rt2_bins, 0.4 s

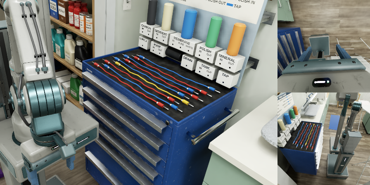R 396 -117 80, 0 0 -100, 0 -100 0, 85. Base. Camera 811 -319 588, -55 66 -51, 73 67 8

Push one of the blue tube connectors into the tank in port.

0 128 128 128 128 128 128 58 132 128 134
